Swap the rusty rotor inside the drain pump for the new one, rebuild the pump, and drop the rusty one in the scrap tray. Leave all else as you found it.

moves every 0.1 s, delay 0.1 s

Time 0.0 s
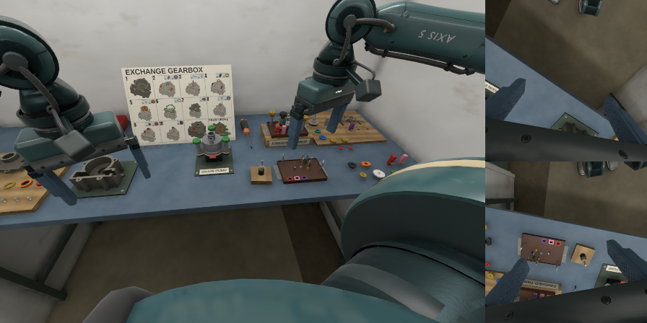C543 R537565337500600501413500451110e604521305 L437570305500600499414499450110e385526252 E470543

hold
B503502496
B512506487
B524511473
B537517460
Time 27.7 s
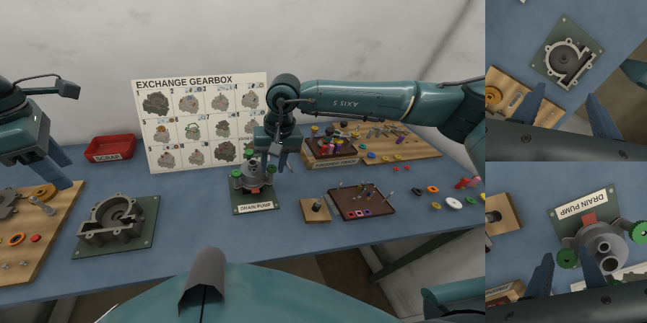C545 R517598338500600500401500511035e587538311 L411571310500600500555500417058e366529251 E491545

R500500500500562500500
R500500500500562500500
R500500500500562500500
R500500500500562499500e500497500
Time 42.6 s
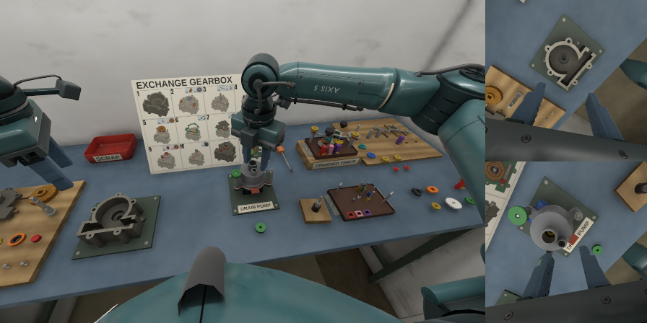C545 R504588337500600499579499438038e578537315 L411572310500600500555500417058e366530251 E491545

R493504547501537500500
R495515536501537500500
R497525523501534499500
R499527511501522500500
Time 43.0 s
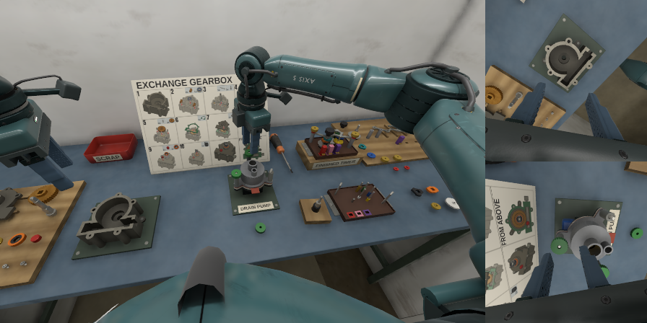C545 R502591354500600499536499407038e569537318 L411572310500600500555500417058e366530251 E491545

R499522504501509500500
R500513500
R500505500500500500500
hold
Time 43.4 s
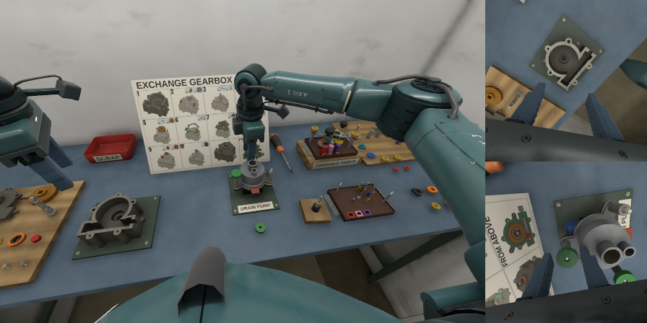C545 R502599356500600500523500403038e567542318 L411572310500600500555500417058e366530251 E491545

hold
R500500499500500500462
hold
hold
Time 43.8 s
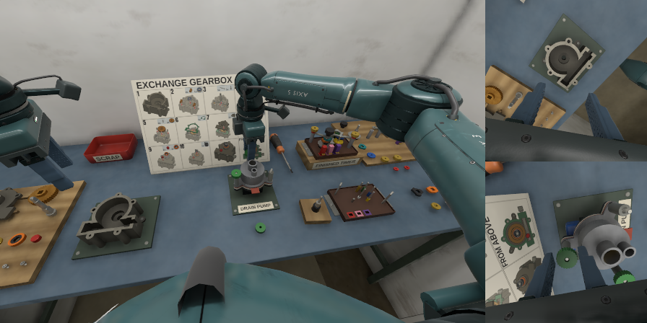C545 R502599356500600500523500403029e567542318 L411572310500600500555500417058e366530251 E491545

hold
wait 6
R500500500500475500500
R500500500500451501500
R500500500500439501500
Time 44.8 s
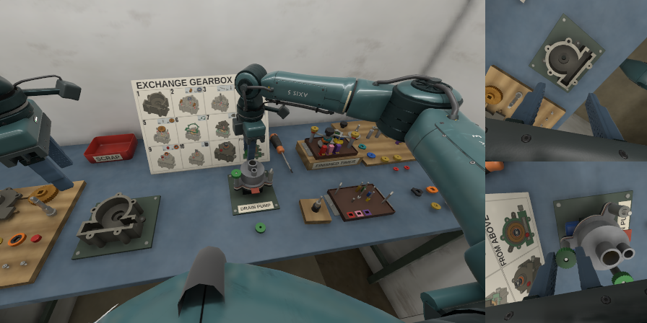C545 R502599355500600499534499406027e567542318 L411572310500600500555500417058e366530251 E491545

R500500500501438501500
R500500500501437501500
R500500500500437501500
R500500500500438501500
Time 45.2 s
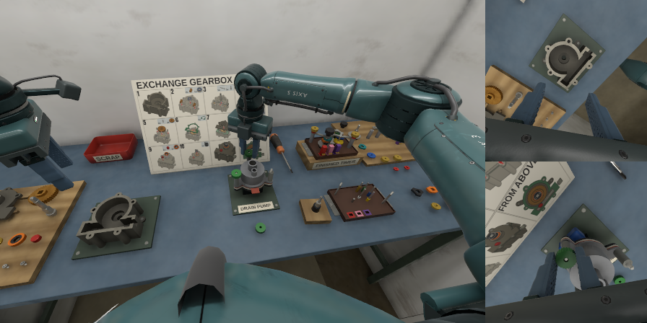C545 R502599355501600500594499466027e567542318 L411572310500600500555500417058e366530251 E491545

R500500500500438502500
R500500500500438502500
R500500500500438502500
R500500500500438501500e501497500
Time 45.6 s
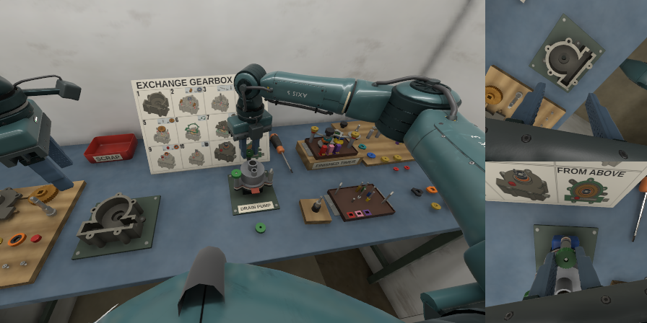C545 R502599355501600500586499551027e567542318 L411572310500600500555500417058e366530251 E491545

R500500500499437501500
R500500500499438501500
R500500500499438501500
R500500500499438501500
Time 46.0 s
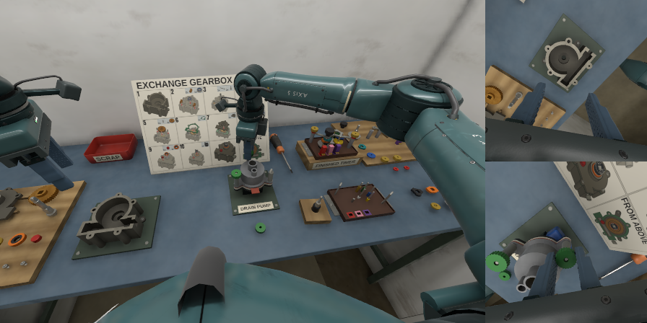C545 R502599355501600501514499599027e567542318 L411572310500600500555500417058e366530251 E491545

R500500500499438501500
R500500500499438501500
R500500500499438501500
R500500500500438500500
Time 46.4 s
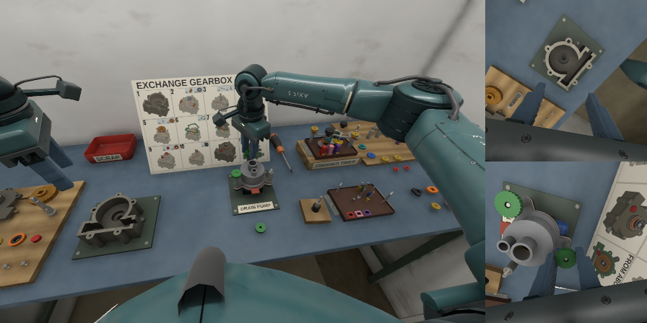C545 R502599355500600501432500574027e567542318 L411572310500600500555500417058e366530251 E491545

R500500500500438500500
R500500500500437501500
R500500500500437501500
R500500500500438501500
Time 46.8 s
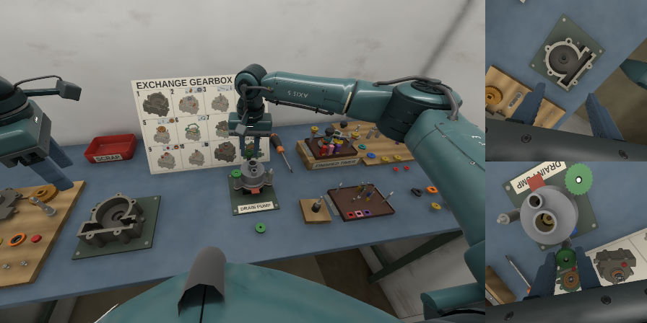C545 R502599355500600500400500494027e567542318 L411572310500600500555500417058e366530251 E491545

R500500500500442501500e501496500
R500501500500462501500
hold
hold
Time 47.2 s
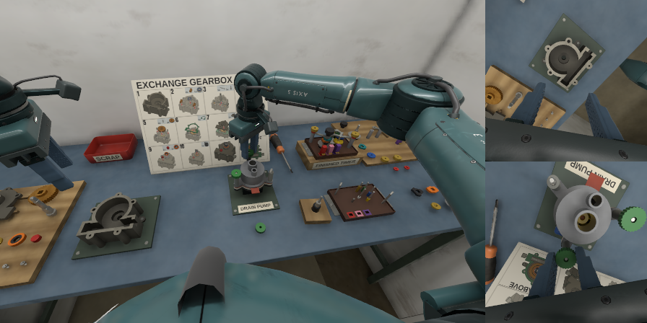C545 R502598355501600500432501427027e567541318 L411572310500600500555500417058e366530251 E491545

hold
R500501500500524501510
R500500500499549501508
R500500500499561500500
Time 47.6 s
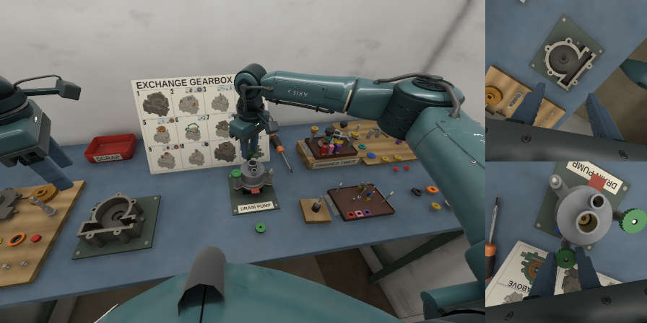C545 R502599355500600501425501434029e567541318 L411572310500600500555500417058e366530251 E491545

R500500500500561500500
R500500500500562499500
R500500501500562500500
R499499500500562500500
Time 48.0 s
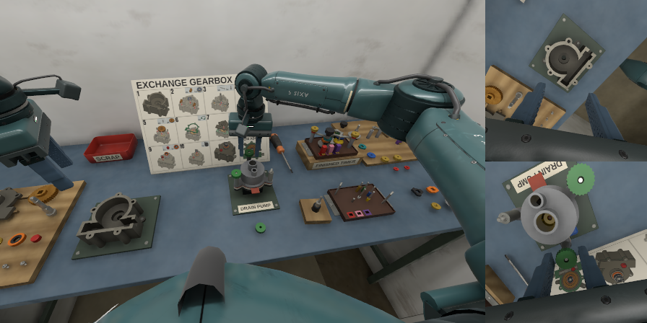C545 R502599355500600500401500515035e567541318 L411572310500600500555500417058e366530251 E491545

R500500500500562499500
R500500500500561499500
R500500500500561500500
R500499500500562500500
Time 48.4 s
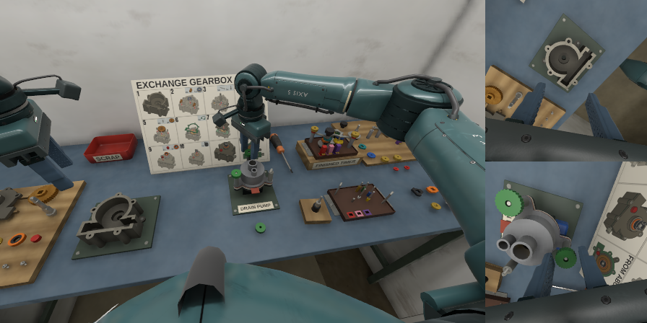C545 R502599356500600500449500586035e567542318 L411572310500600500555500417058e366530251 E491545

R500499500500562500500
R500500500500562499500
R500500500500561499500
R500500500500562499500
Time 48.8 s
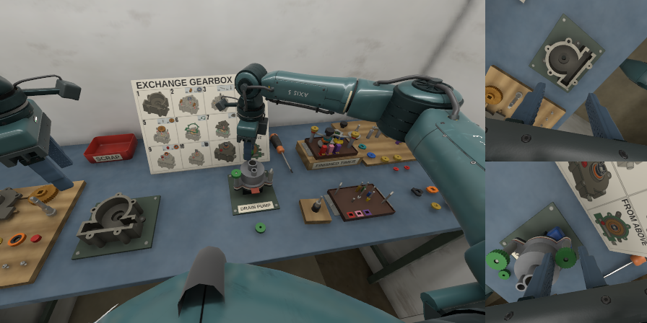C545 R502598355500600500534500594035e567542318 L411572310500600500555500417058e366530251 E491545

R500500500500562500500
R500500500500562500500e501496500
R500500500500562500500
R500500500500562499500
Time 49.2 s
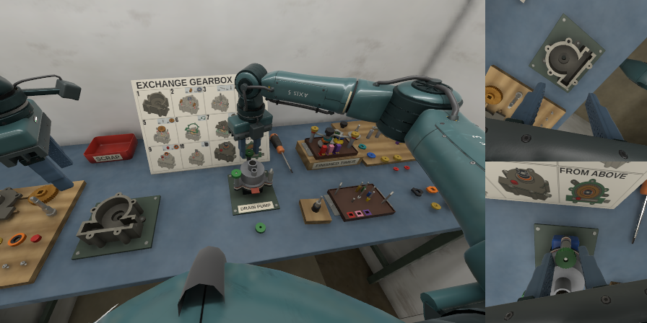C545 R502599355500600500594500534035e567542318 L411572310500600500555500417058e366530251 E491545

R500500500500561499500
R500500500500561499500
R500500500500562500500
R500500500500562500500
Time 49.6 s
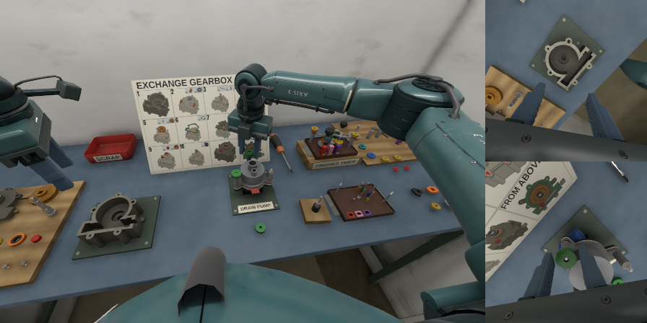C545 R502598355500600500586500449035e567541318 L411572310500600500555500417058e366530251 E491545

R500500500499562500500
R500500500499562499500
R500500500500558499500
R500499500500537499500
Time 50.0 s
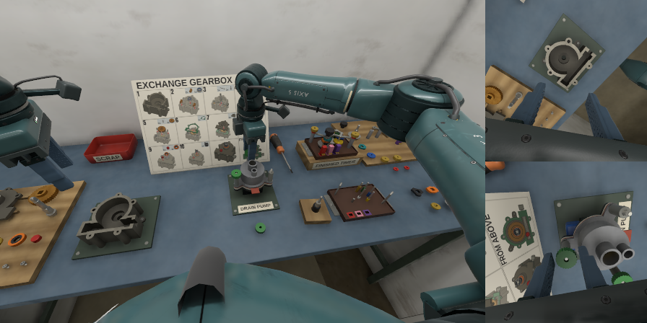C545 R502599355500600500515500401035e567542318 L411572310500600500555500417058e366530251 E491545

R500499500500515500500
R500500500
hold
hold
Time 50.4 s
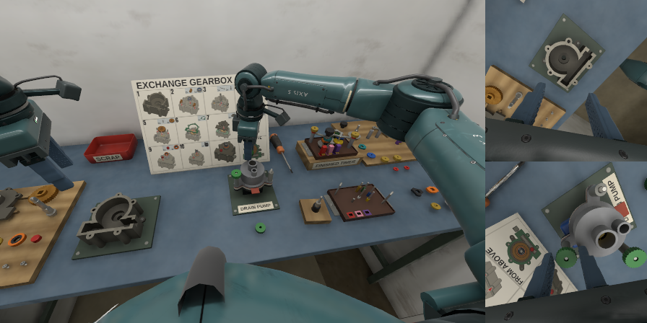C545 R502598355500600500482500402035e567542318 L411572310500600500555500417058e366530251 E491545

hold
R500500500500475500465
R500500500500451501500
R500500500500439501500
R500500500500439501500
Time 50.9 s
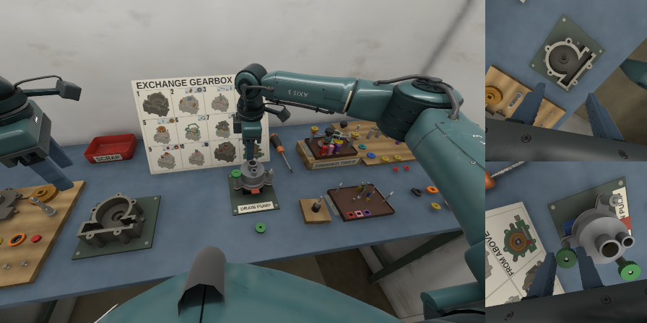C545 R502598355500600500515500401028e567542318 L411572310500600500555500417058e366530251 E491545

R500500500500438500500
R500500500501438501500
R500500500500438501500
R500500500500438501500
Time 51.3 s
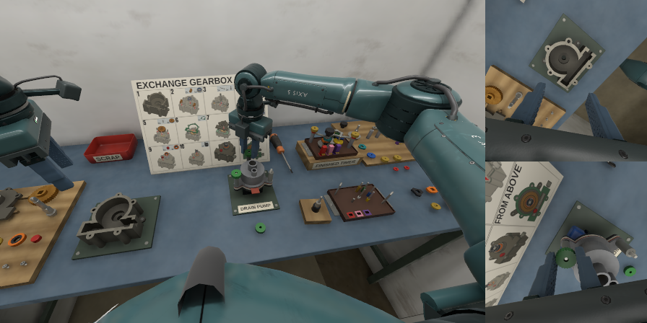C545 R502598355500600500586499449027e567542318 L411572310500600500555500417058e366530251 E491545

R500500500500438501500
R500500500500438501500
R500500500500438502500e502497500
R500500500500438502500
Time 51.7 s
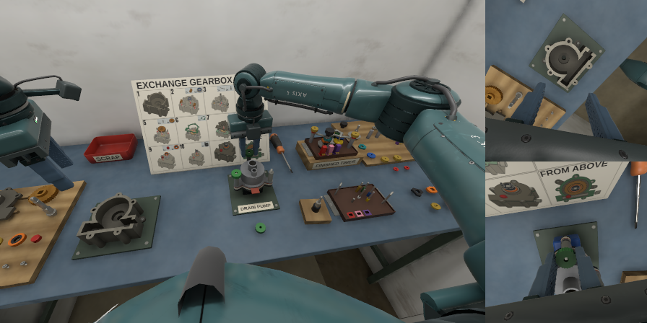C545 R502598355501600500594499534027e567542318 L411572310500600500555500417058e366530251 E491545

R500500500499438501500
R500500500499438501500
R500500500499439501500
R500500500499438501500
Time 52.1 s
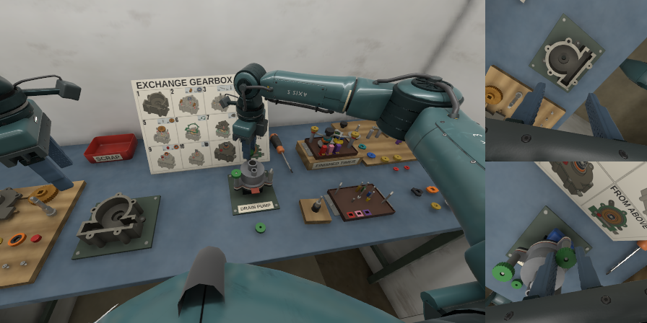C545 R502598355501600501534499594027e567541318 L411572310500600500555500417058e366530251 E491545

R500500500499438501500
R500500500499438501500
R500500500499438501500
R500500500500438501500
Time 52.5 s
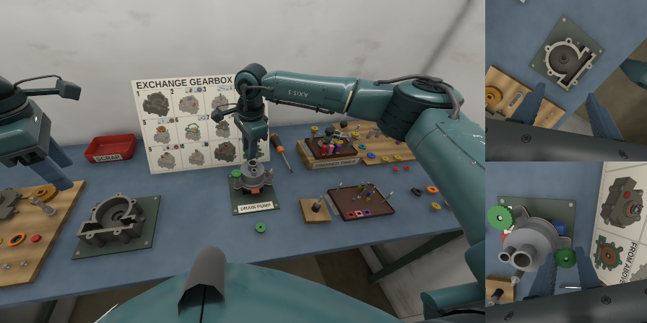C545 R502598355500600501449500586027e567542318 L411572310500600500555500417058e366530251 E491545

R500500500500438501500
R500500501500438501500
R500501501500438501500
R500501501500439501500e500498500
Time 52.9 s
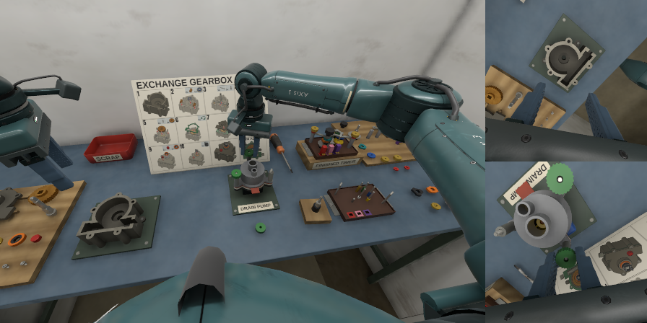C545 R502598355500600500401500515027e567542318 L411572310500600500555500417058e366530251 E491545

R500501500500438501500
R500501500500442501500
R500501500500462501500
hold
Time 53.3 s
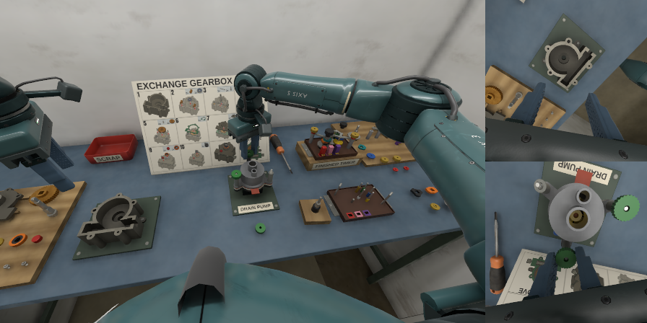C545 R502599355501600500424501435027e567542318 L411572310500600500555500417058e366530251 E491545

hold
R500501500499500501500
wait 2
R500501500500524501510
R500501500500549500508
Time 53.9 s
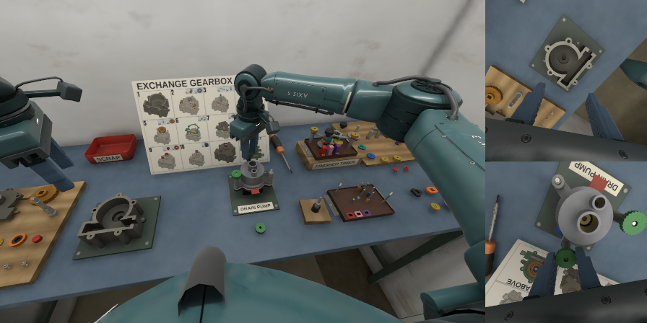C545 R502599355501600500434501425027e567542318 L411572310500600500555500417058e366530251 E491545

R500501500499561500500
R500501500499562500500
R500501501500562500500
R500500501500562500500
